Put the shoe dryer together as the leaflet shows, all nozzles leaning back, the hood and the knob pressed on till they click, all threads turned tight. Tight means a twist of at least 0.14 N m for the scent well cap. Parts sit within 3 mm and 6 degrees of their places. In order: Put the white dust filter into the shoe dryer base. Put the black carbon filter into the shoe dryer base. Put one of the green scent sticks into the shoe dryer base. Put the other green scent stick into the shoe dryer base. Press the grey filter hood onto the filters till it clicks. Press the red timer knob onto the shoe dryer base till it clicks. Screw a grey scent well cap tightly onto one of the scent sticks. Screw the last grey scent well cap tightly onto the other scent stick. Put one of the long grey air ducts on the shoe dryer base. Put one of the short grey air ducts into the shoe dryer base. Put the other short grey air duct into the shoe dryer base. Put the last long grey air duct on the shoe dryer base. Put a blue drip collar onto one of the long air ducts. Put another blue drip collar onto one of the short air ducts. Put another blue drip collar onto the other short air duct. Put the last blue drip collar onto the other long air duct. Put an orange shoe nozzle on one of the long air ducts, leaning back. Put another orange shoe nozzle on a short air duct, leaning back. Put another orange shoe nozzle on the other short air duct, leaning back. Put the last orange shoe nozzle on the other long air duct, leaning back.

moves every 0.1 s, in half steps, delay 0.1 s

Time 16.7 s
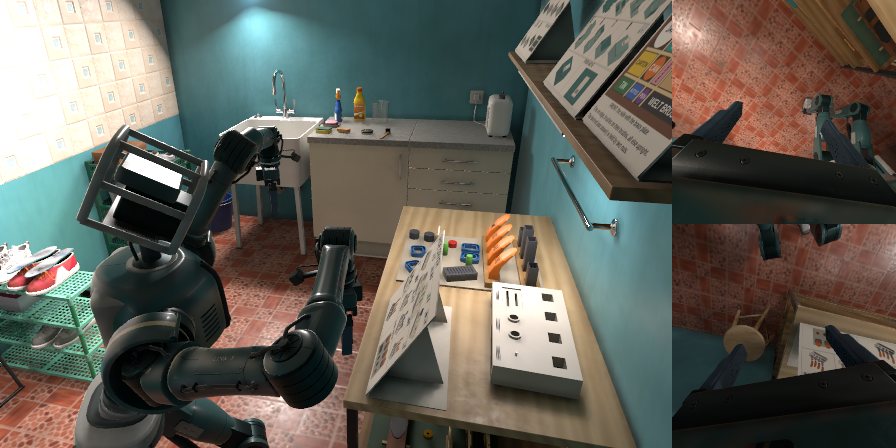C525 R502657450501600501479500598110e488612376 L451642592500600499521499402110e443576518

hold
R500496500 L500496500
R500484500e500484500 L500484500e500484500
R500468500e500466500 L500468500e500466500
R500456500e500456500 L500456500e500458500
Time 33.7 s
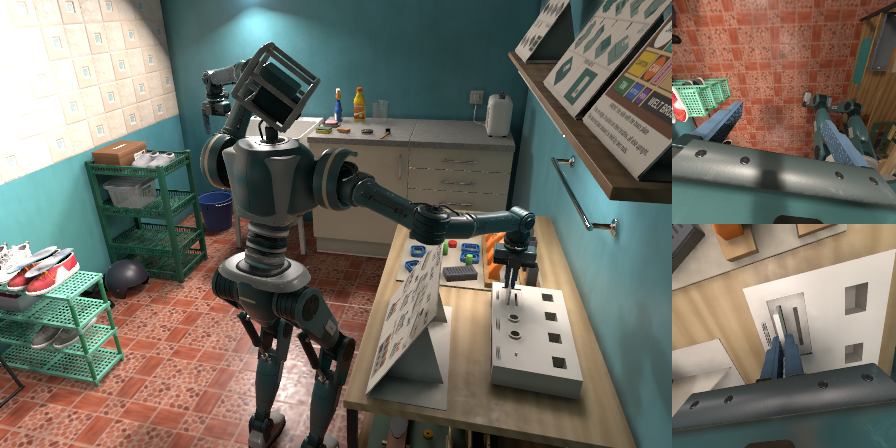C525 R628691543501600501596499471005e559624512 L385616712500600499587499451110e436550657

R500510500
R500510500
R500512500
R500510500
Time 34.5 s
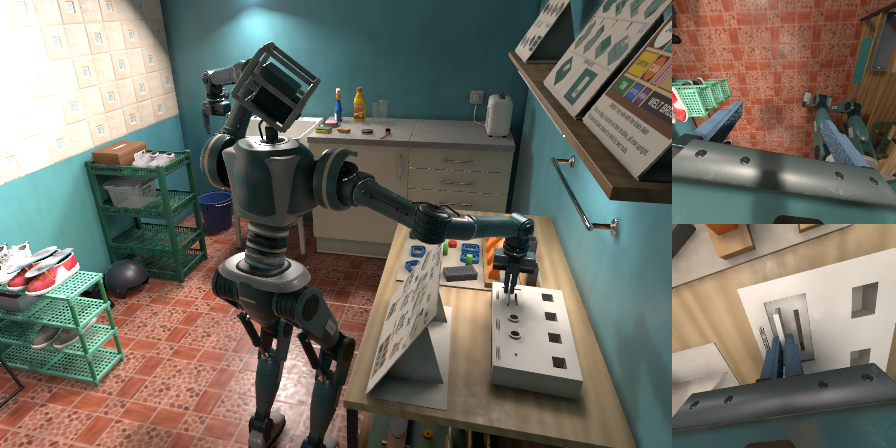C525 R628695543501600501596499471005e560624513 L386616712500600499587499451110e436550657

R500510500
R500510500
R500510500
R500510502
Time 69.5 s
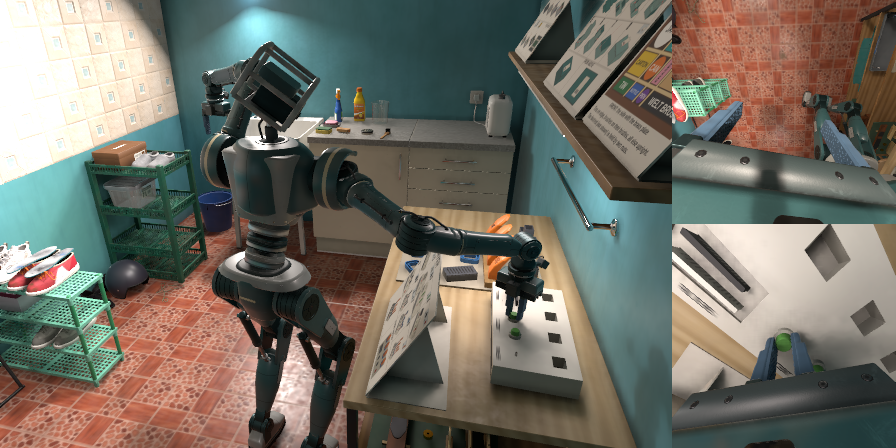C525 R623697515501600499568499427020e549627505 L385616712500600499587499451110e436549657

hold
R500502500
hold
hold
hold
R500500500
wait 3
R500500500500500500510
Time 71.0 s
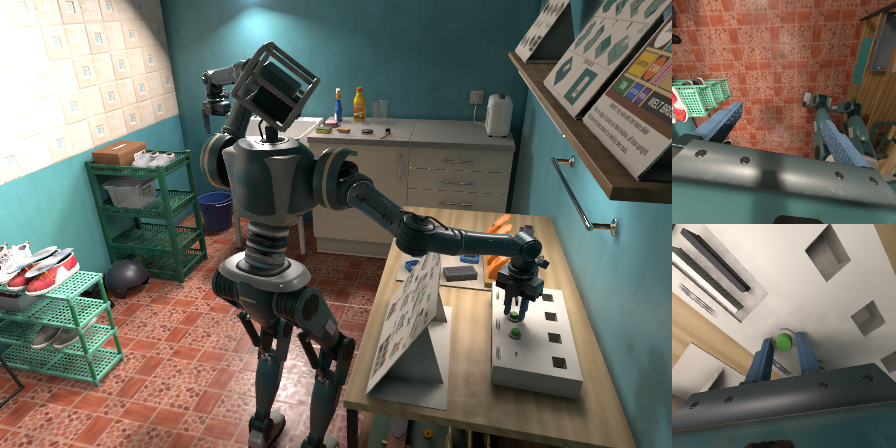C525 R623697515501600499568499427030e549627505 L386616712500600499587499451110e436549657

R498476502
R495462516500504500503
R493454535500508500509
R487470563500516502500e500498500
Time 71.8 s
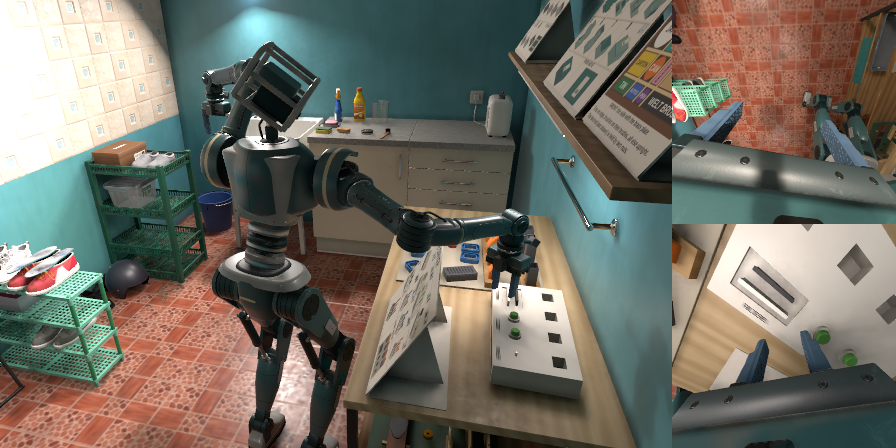C525 R618687537501600499554499416050e551625505 L386616712500600499587499451110e436549657

R479498596500524500505
R480498598500524500500e532496524
R478498598502522502506e534498527
R479496596502522500500e539492533
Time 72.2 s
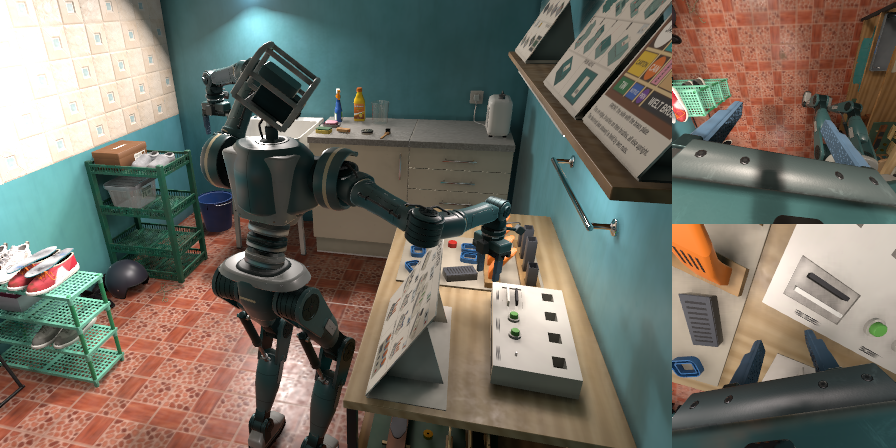C525 R613687559501600499538499408061e558623510 L385616712500600499587499451110e436550657

R480496598500524500504e543490541
R480498598500524500500
R481496594500522500503
R481498588500522502500
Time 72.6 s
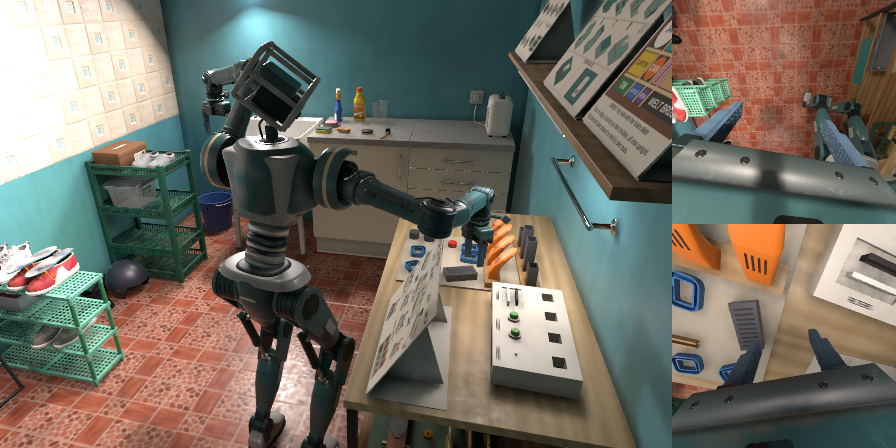C525 R609686581501600499522499402069e568620521 L386616712500600499587499451110e436549657

R484504575502518500500
R491524545502510500500
R495538516500506500500
R500532504
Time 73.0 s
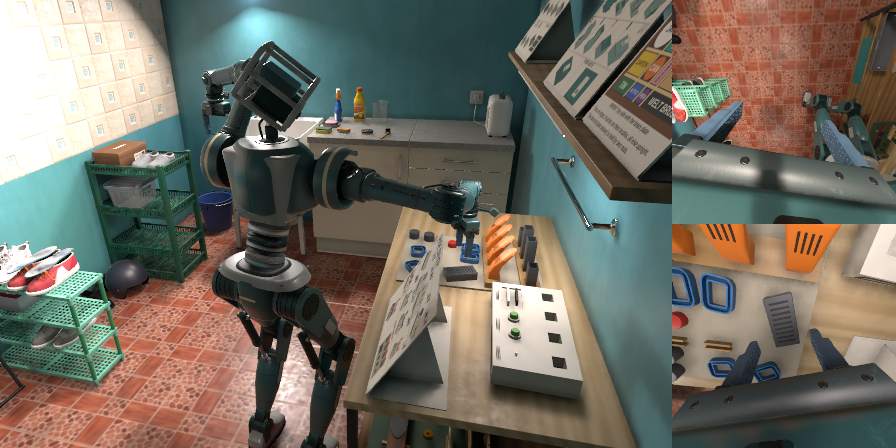C525 R606689594500600500511500401070e573616529 L385616712500600499587499451110e436549657

R500520500
hold
hold
R500500500
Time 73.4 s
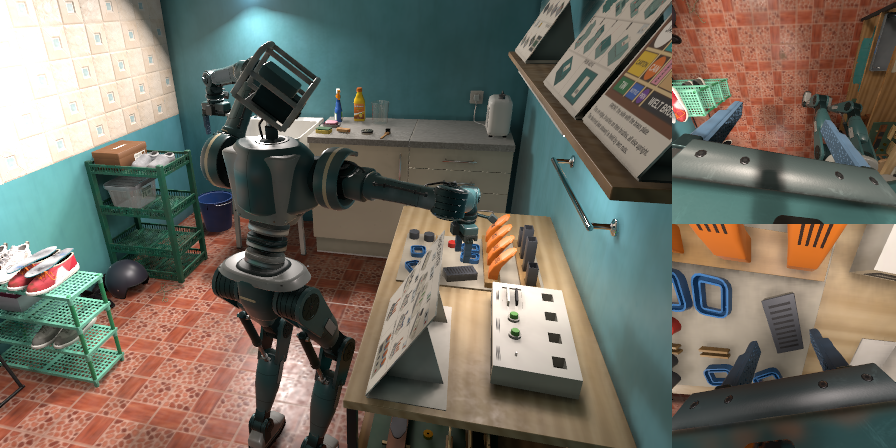C525 R606693594500600500510500400070e574616529 L386616712500600499587499451110e436549657

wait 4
R502500498
Re500490500 Le500502500
hold
hold
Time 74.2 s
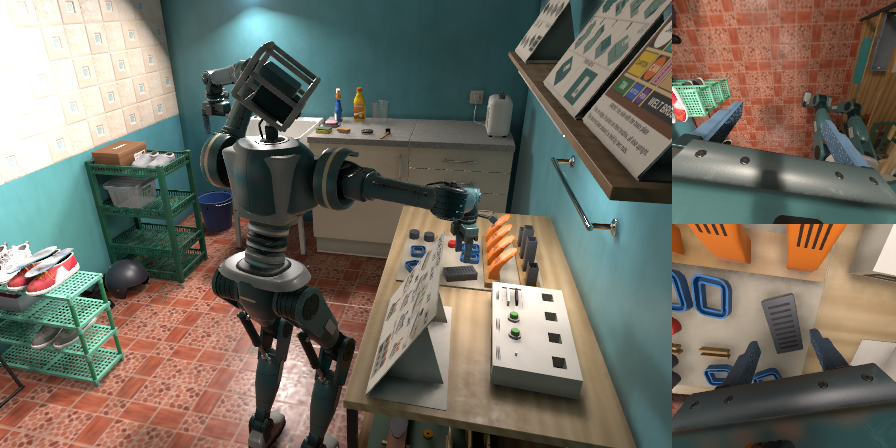C525 R606693594500600500510500400070e574615529 L385616712500600499587499451110e436549657

R500496502e502490502 Le500500500
Re502490502
R500500500
Re502492502 Le498500500
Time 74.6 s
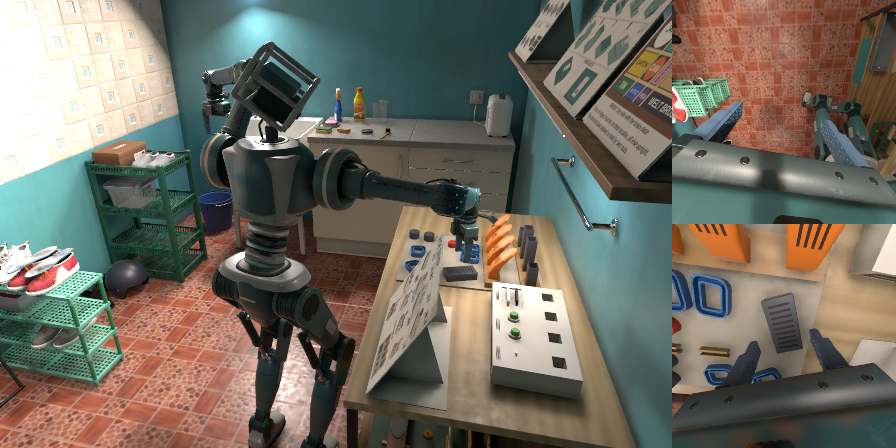C525 R606693594500600500510500401070e574614530 L385616712500600499587499451110e436549657

hold
hold
Re500490502 Le502500500
hold
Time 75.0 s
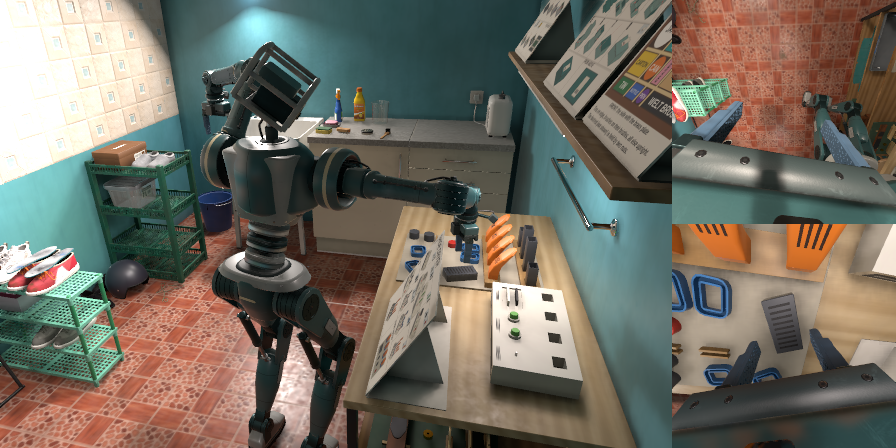C525 R606693595500600500510500401070e574612530 L386616712500600499587499451110e436549657

R500502498
Re500490502 Le500500500
hold
R500500500
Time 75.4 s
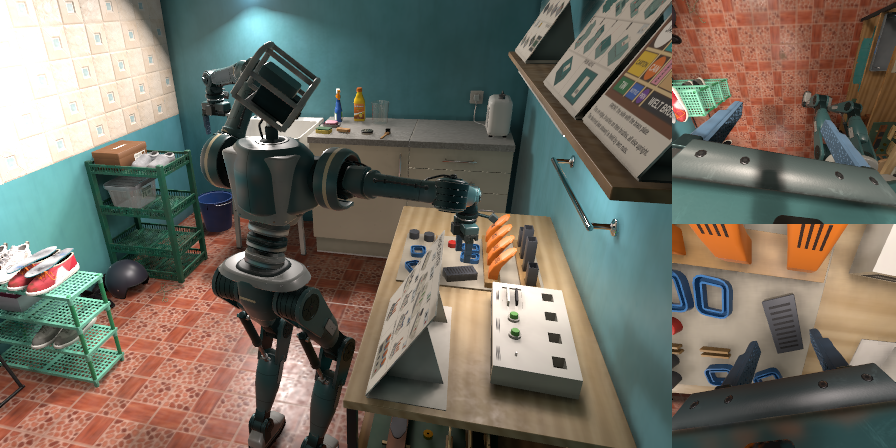C525 R606693594500600500510500400070e575611531 L386616712500600499587499451110e436549657

Re502488504 Le498500500
hold
Re500488504
R500498502500498498500e503488508
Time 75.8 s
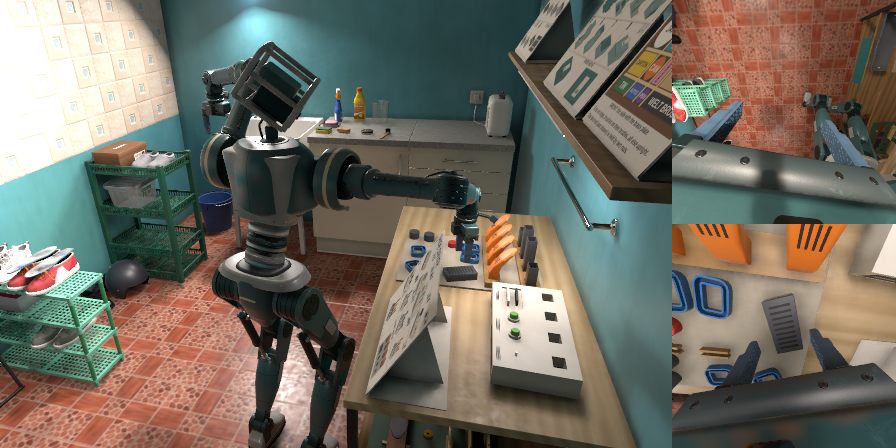C525 R606693594500600500510500400070e575609532 L385616712500600499587499451110e436549657

Re503484508
R500500500500500500500e503484508
Re503480510
Re503476512
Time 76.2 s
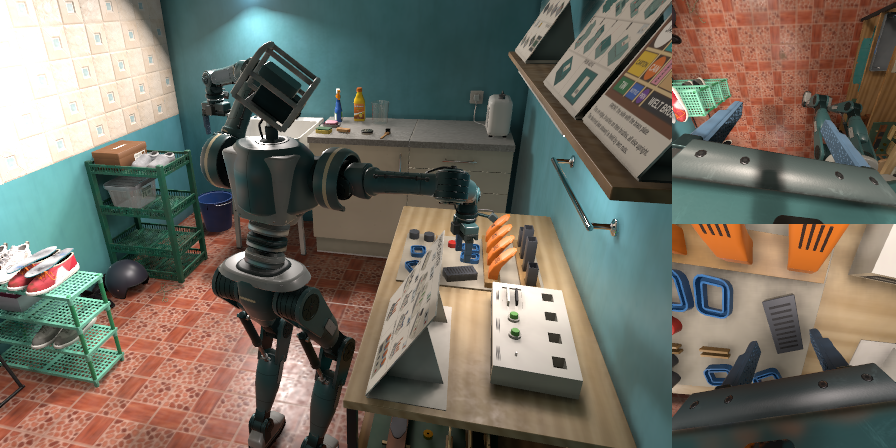C525 R606693594500600500510500401070e576605534 L386616712500600499587499451110e436549657

Re503474514
hold
hold
hold
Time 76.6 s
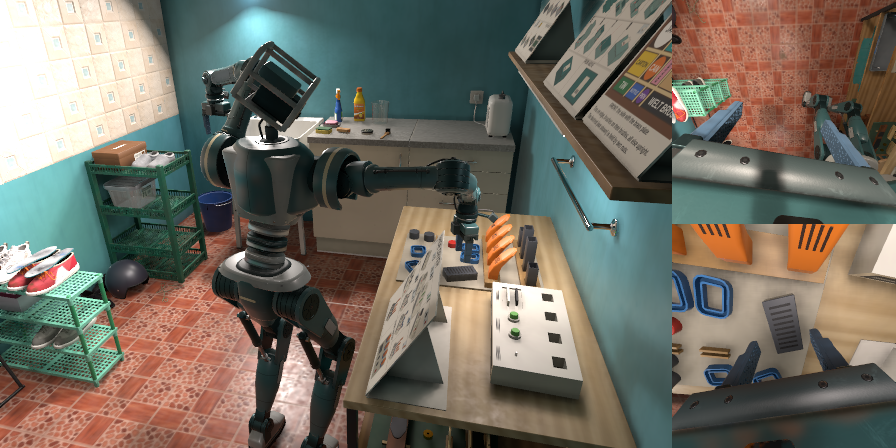C525 R606693594500600500510500401070e576601535 L385616712500600499587499451110e436549657

R496514500
R494530498502502500500
R496544498
R498552500
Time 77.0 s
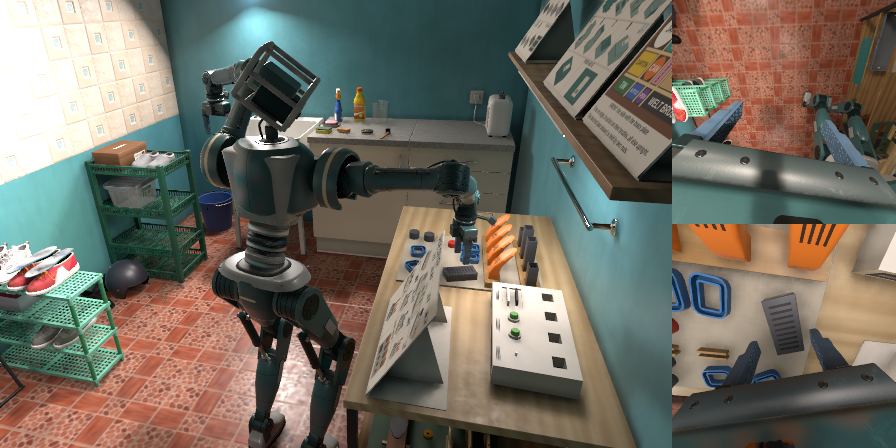C525 R605696594500600501510501400070e576603535 L385616712500600499587499451110e436549657

R500554500
R500550502
R500538502
R500524500
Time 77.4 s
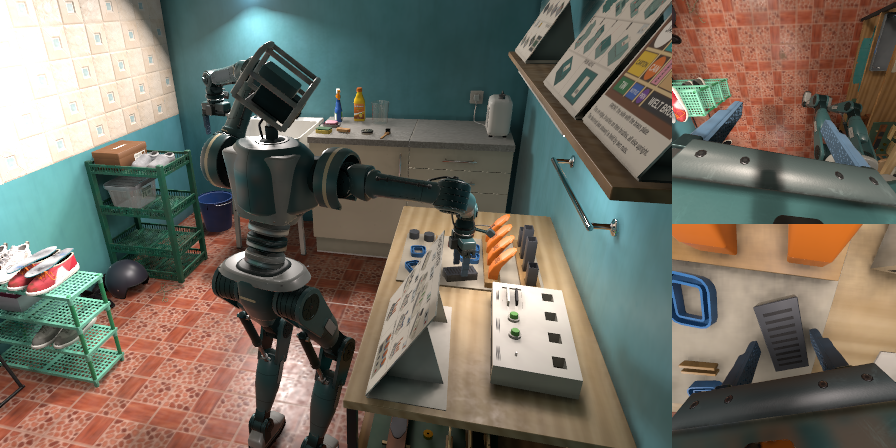C525 R605708594500600501509501400070e576616534 L386616712500600499587499451110e436549657

R502510500500500498500
hold
R500500502
R500500500500500500460
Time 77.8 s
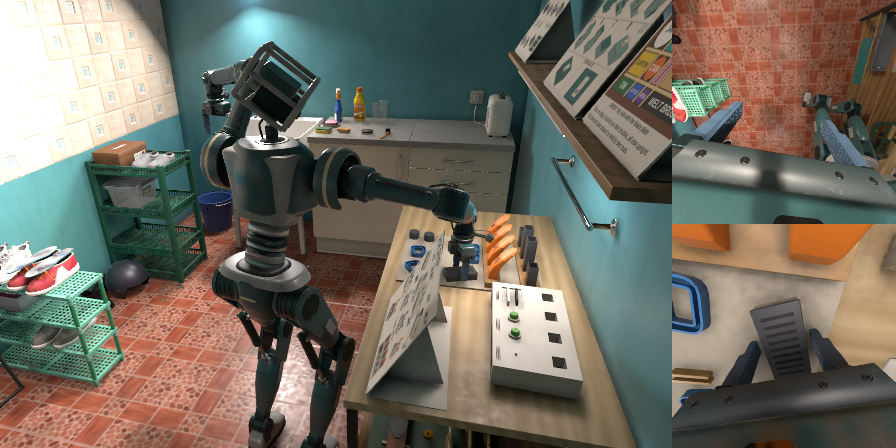C525 R605711594501600501509501400070e576620534 L386616712500600499587499451110e436549657

R500500500500500500460
R500500500500500500460
R500500500500500500460
R500500500500500500490
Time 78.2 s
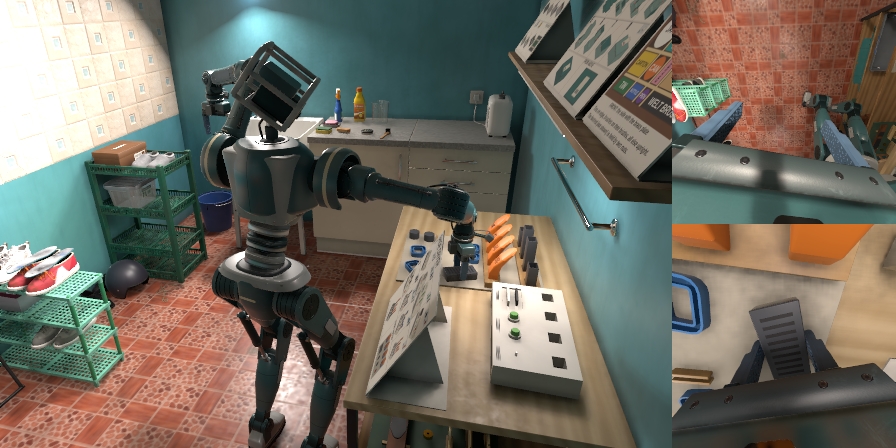C525 R605711594501600501509501400054e576620534 L386616712500600499587499451110e436549657

R500500500500500500490
R500500500500500500490
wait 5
R500484500
R500462500
R500432500
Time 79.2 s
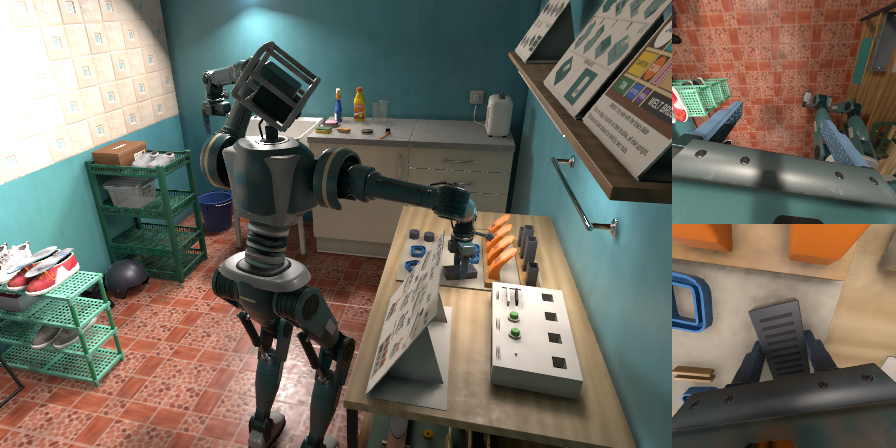C525 R605707594501600501509501400053e577615534 L386616712500600499587499451110e436549657

R500410498
R503398490500496500500
R508402479500488502500
R521426456500472502500
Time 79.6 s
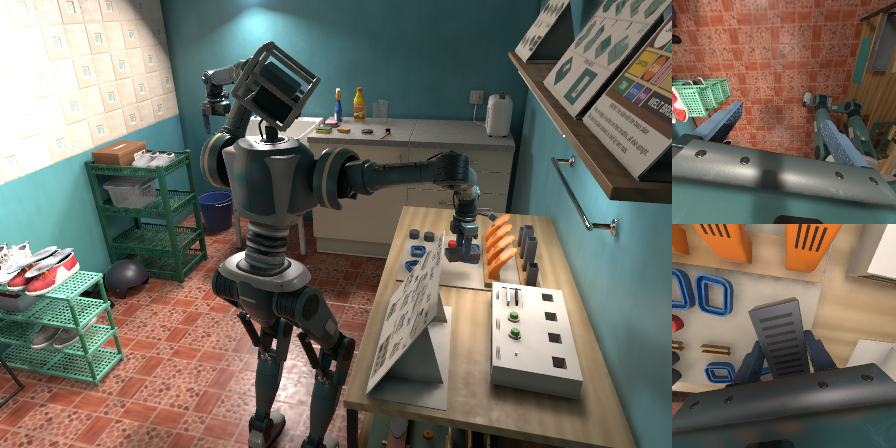C525 R606686592501600501514501401053e574592535 L385616712500600499587499451110e436549657

R531458435500460502500
R538482425500454500500
R540500423500450500500
R538508423498448500500
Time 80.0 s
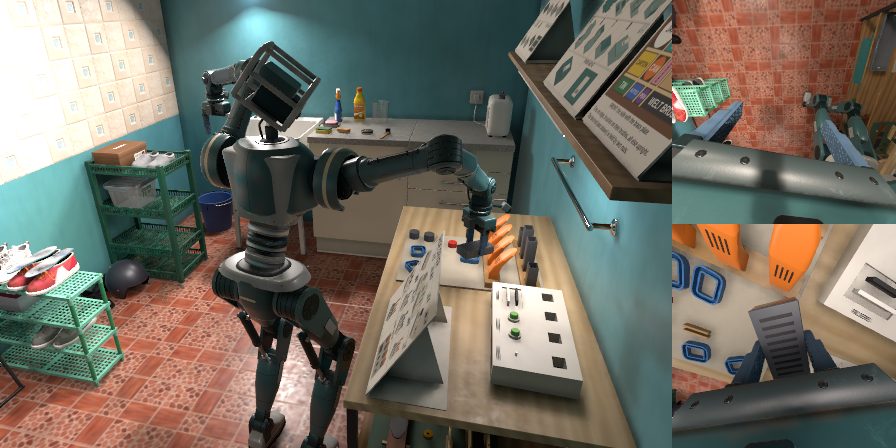C525 R613680579501600501542501409053e569585532 L386616712500600499587499451110e436549657

R538508421498448500500
R538508421500450500500
R538508423500450500500
R538508423500450498500
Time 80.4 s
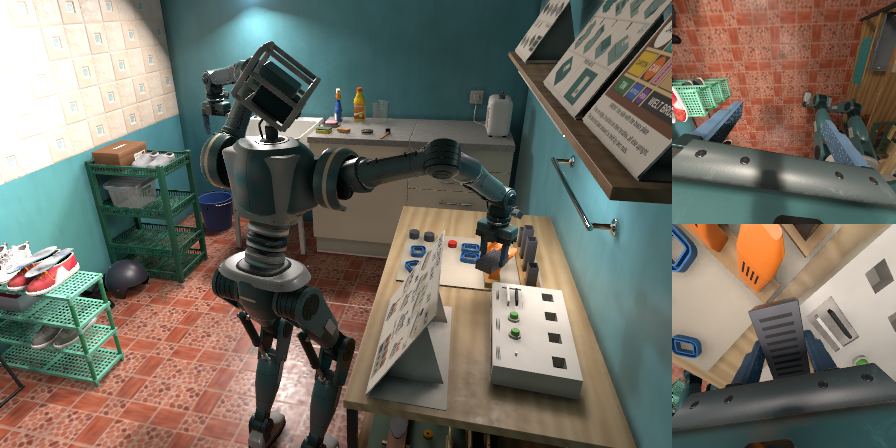C525 R621682561500600501573501431053e567586528 L385616712500600499587499451110e436549657

R536508425500450498500
R535508431500452500500
R531510439500458500500
R519526460500474498500
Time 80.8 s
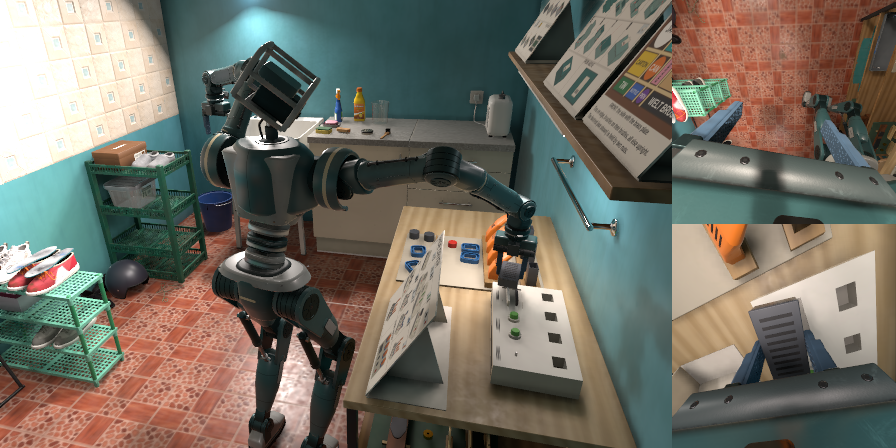C525 R630685544500600501594501466053e567592525 L386616712500600499587499451110e436549657

R509540481498488498500
R502534494
R500522498
R500510500
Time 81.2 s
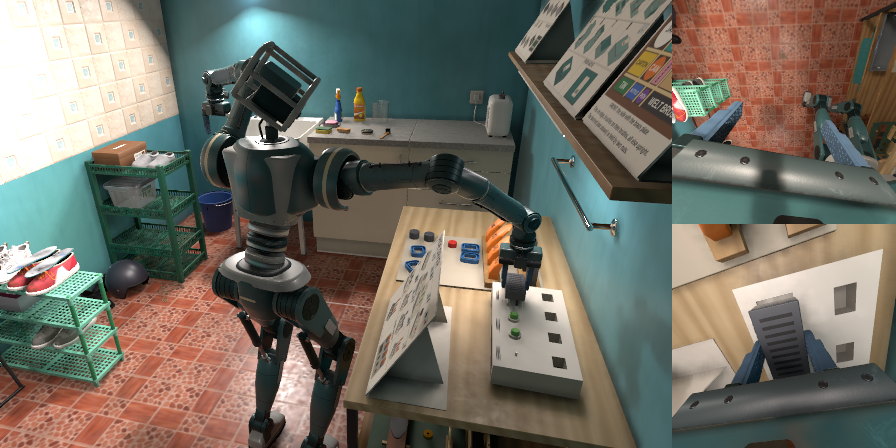C525 R631691541500600500596500471053e569595525 L386616712500600499587499451110e436549657

hold
hold
hold
R498500502502500500500
R498504504502498500500
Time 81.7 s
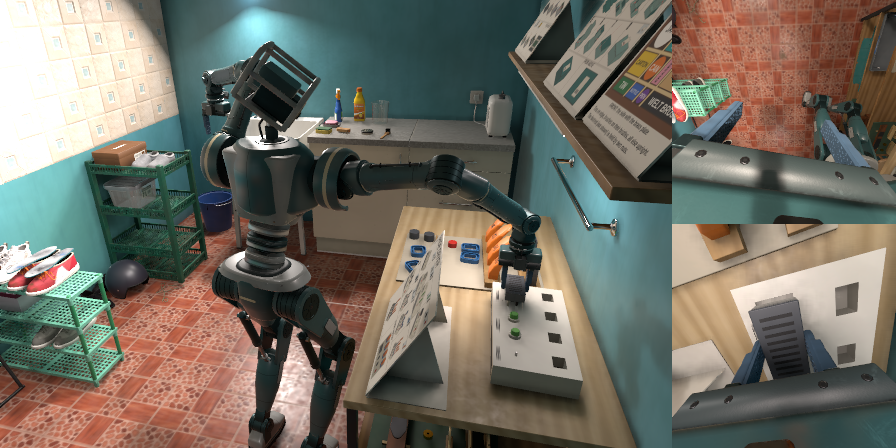C525 R631692542500600500596500471053e569596525 L386616712500600499587499451110e436549657

R498506504
R498510502
R500510500
R500510500
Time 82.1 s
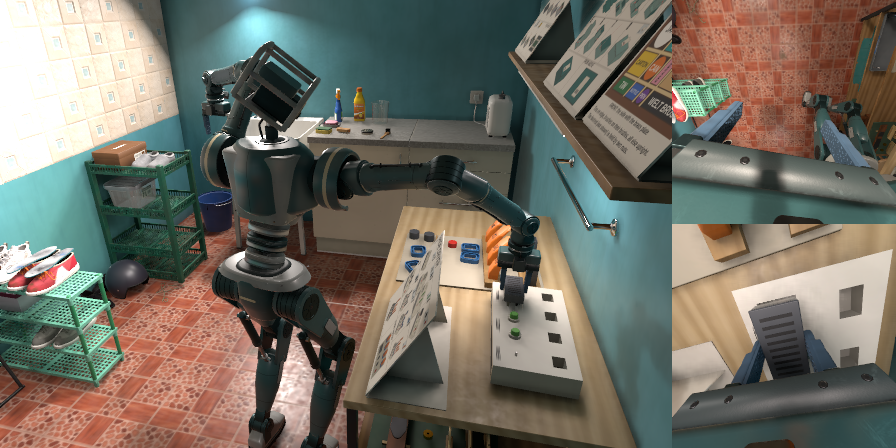C525 R630694542500600501596500471053e569597526 L386616712500600499587499451110e436549657

R500510500
R500512500
R500510500
R500510500
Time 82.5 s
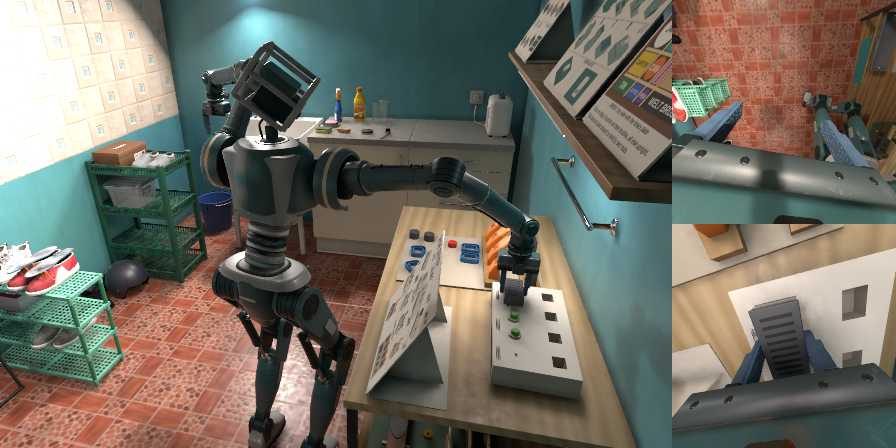C525 R630696542500600501596500471053e570598526 L386616712500600499587499451110e436549657

R500510500
R500510500
R500510500
R500512502
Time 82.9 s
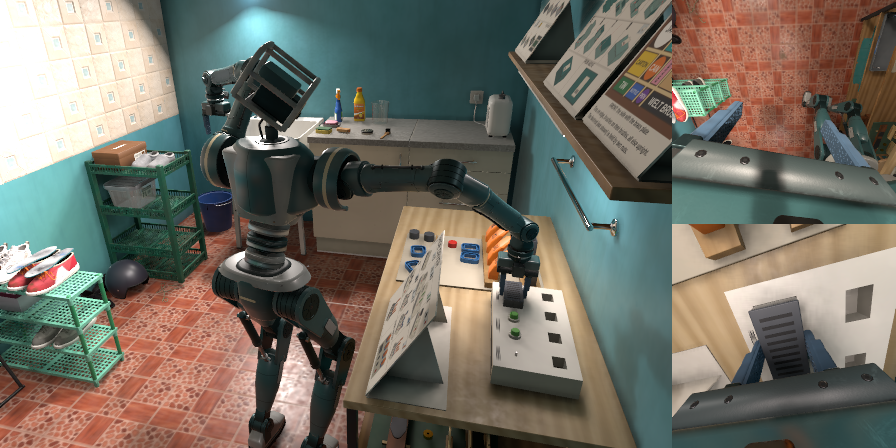C525 R630698542500600501596500471053e571599526 L385616712500600499587499451110e436549657

R500514500
R500518500
R500522500
R500526502
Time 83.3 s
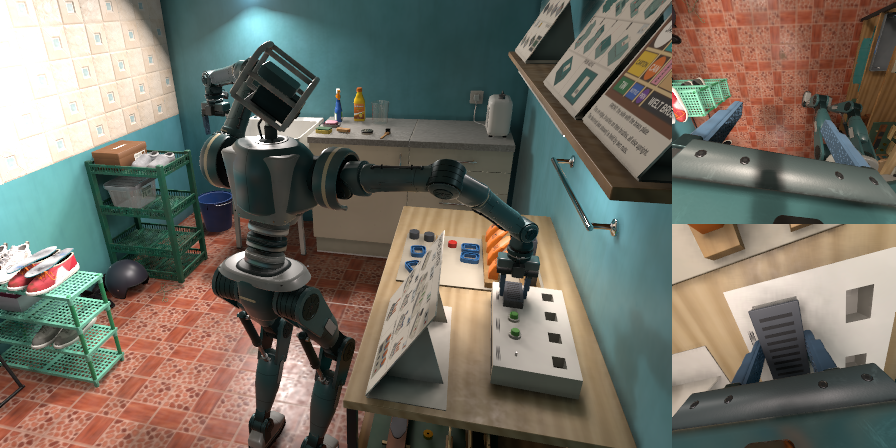C525 R630699542501600501596500471053e571600527 L385616712501600499587499451110e436549657

R500530502
R500534502
R504504500
R502504500
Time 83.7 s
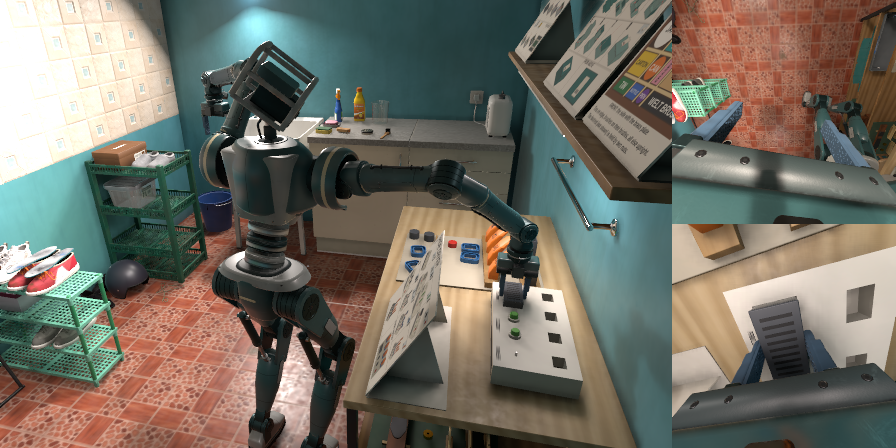C525 R630699542500600500596500471053e571600527 L385616712501600499587499451110e436549657

hold
hold
hold
hold
R500502502
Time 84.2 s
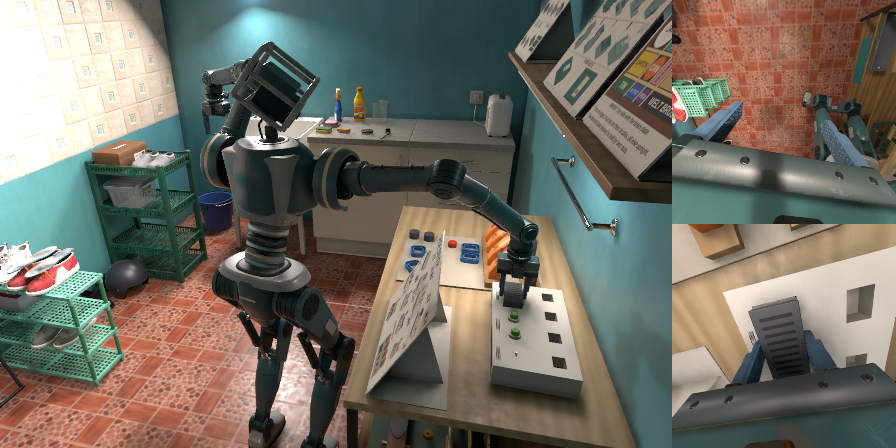C525 R630699542500600500596500471053e571600527 L385616712500600499587499451110e436549657

R500498502
hold
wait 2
R500498502502500500510
R500498502502500500509
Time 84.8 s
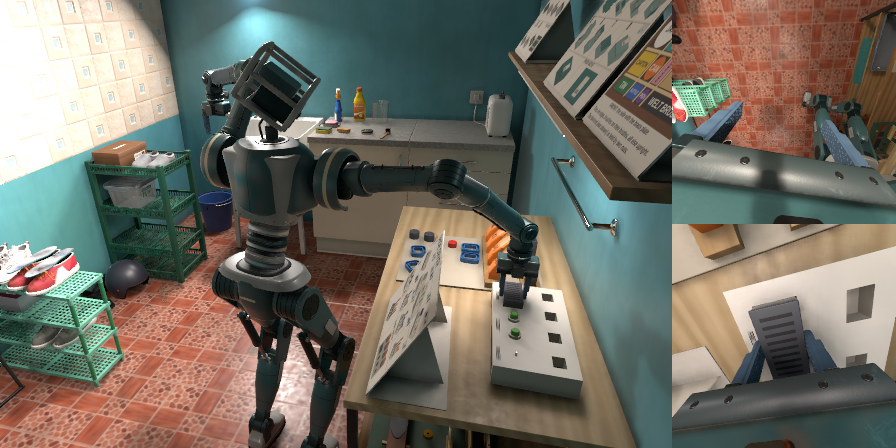C525 R630699542501600500596500471053e571599527 L386616712500600499587499451110e436549657

hold
R500500498
R500492498
R500478500
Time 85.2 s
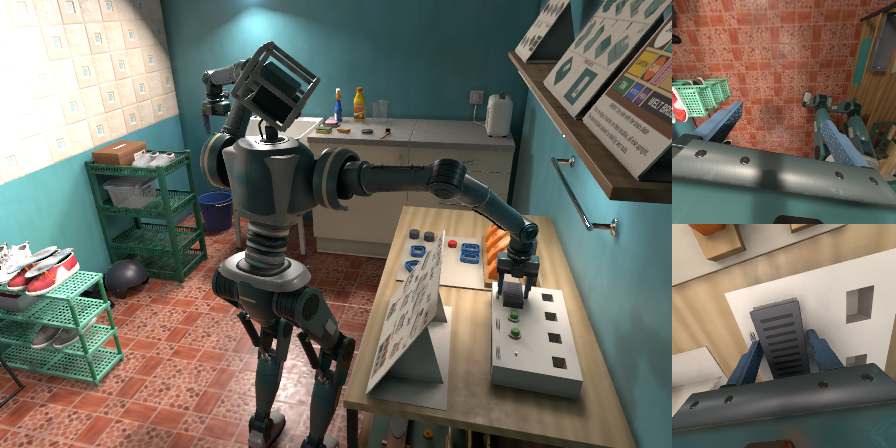C525 R630698542501600501596500471062e571599526 L385616712500600499587499451110e436549657

R500456500
R500432500
R497418510500502502500
R494414527500508502500
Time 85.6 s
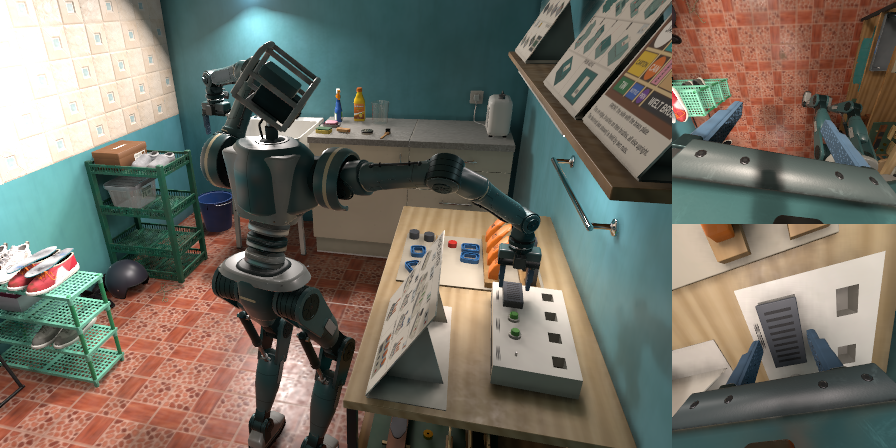C525 R630686542501600501596500471062e567591524 L386616712500600499587499451110e436549657

R490438553500518500497
R486478583500528500500
R484508602498534502500
R482518608500536502500
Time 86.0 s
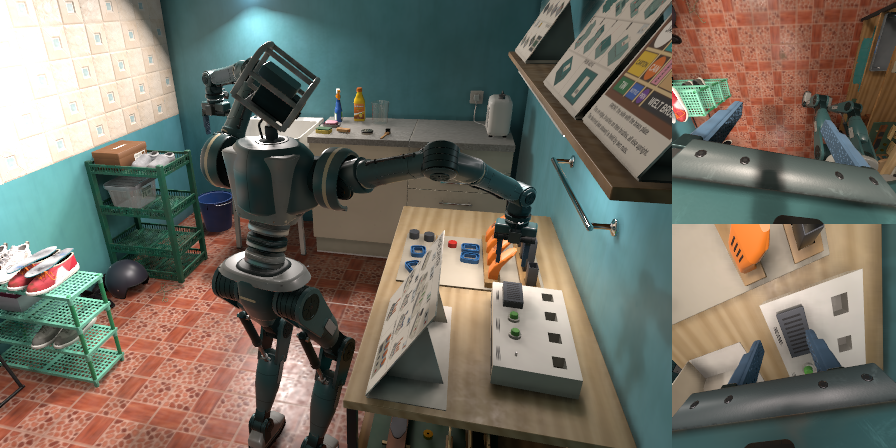C525 R628676557501600501590500456059e568588527 L385616712500600499587499451110e436549657

R482518604500536500497e526534520
R480518606500536500500
R480520608500536500500
R482520608500534500500
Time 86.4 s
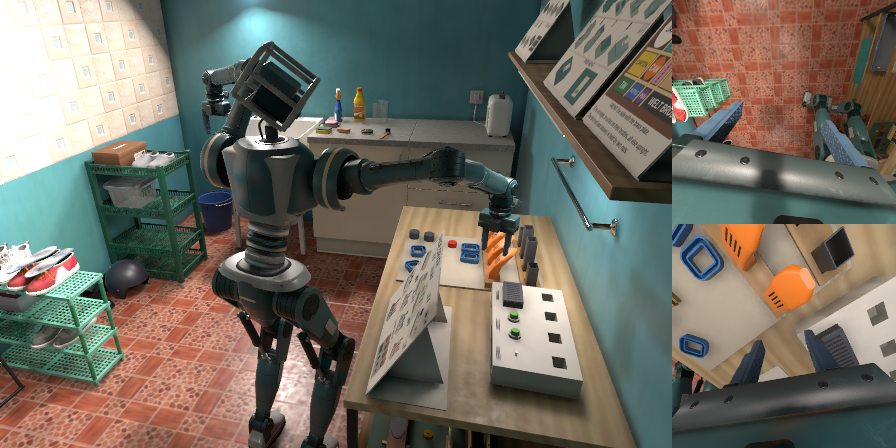C525 R624680580500600501574500433056e574598532 L385616712500600499587499451110e436549657

R484518606502536500497
R486518601502538500500e515662543
R486516603500536500500e512630571
R483514612500536498500
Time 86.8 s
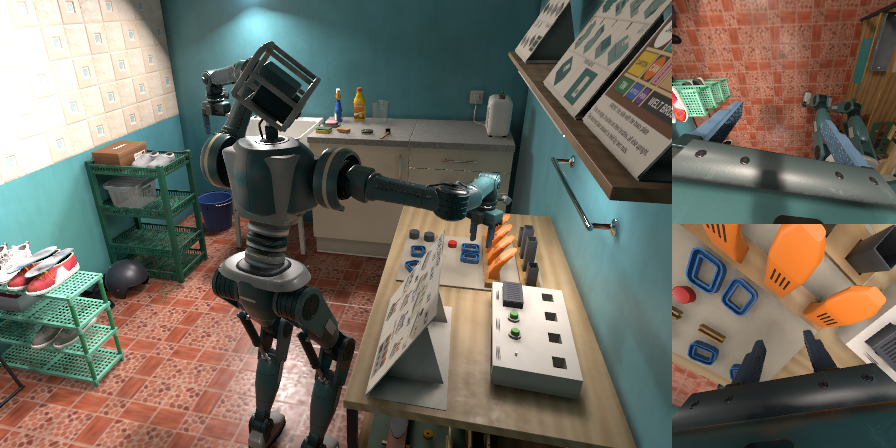C525 R620684600500600501555501417053e577623538 L386616712500600499587499451110e436549657

R482516608500536498500
R482518608500536500500
R481520612502534500497
R508506493500500500500 L508498499
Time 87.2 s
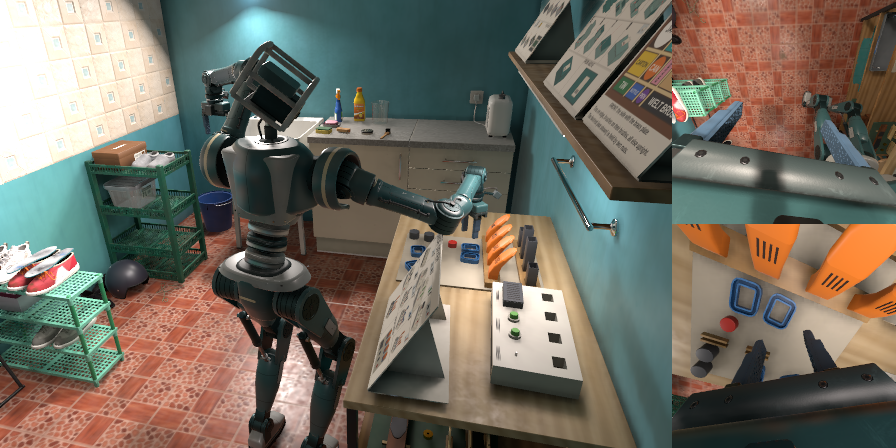C525 R617686622501600501532500405053e579639557 L385616712501600499587499451110e436549657

hold
hold
hold
hold
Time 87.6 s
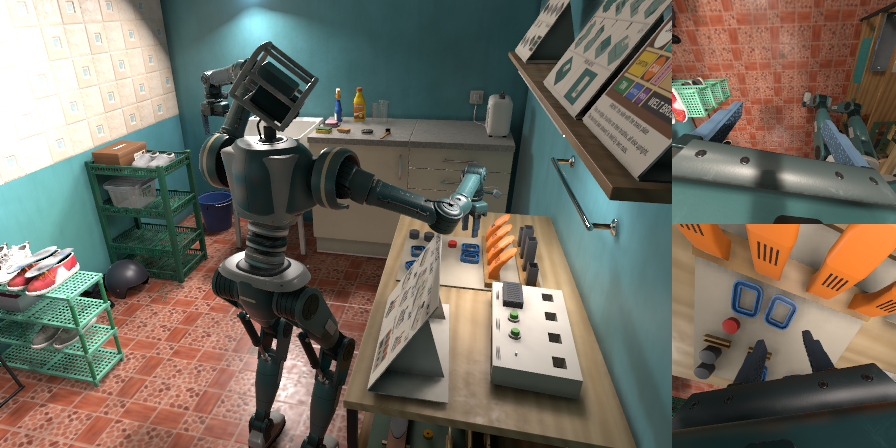C525 R617685621502600501531500405050e579639556 L385616712501600499587499451110e436549657

R506506500500500502500
hold
Re502492498
hold
Re502490498
